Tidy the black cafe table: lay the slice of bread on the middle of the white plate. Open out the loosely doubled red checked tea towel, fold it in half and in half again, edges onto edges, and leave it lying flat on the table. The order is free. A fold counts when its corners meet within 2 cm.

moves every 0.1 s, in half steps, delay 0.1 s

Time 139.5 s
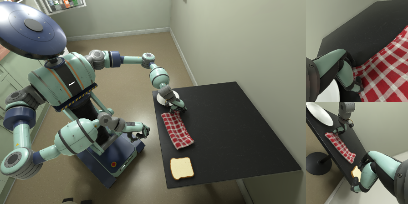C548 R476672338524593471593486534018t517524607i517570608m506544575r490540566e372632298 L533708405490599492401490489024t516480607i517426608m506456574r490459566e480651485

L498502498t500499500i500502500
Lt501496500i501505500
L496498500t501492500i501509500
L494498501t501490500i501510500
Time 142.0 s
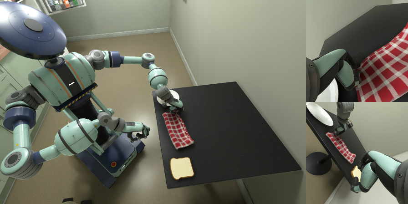C548 R476672338524593471593486534018t517524607i517570608m506544575r490540566e372632298 L531708404496600492401495488000t518464605i519448607m507455563r490457556e479652486

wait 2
L492490503
L486480505
L481478506t500495498
L476484505
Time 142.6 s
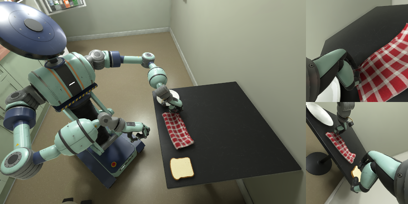C548 R476672338524593471593486534018t517524607i517570608m506544575r490540566e372632298 L529705405496600492401495488000t518465606i519448608m507455563r490457556e479651486

L474490503
L474496503
L484498502
hold
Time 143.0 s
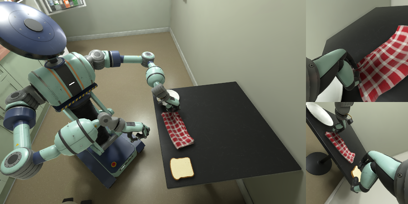C548 R476672338524593471593486534018t517524607i517570608m506544575r490540566e372632298 L524704405496600492401495488000t518465606i519448608m507455563r490457556e479651488

hold
L498498500
hold
L496502502502500500500
L496508502
L496510502
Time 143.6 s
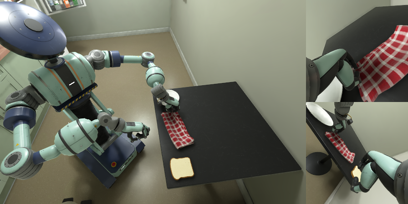C548 R476672338524593471593486534018t517524607i517570608m506544575r490540566e372632298 L524704405496600493401495488000t518465606i519448608m507455563r490457556e479651488

L498508502
L500504502t500498499i500500499m500501502r500501502
L502500502t500504501i499491500m500500506r500502506
L504498502t500509502i498485500m500502507r500501507
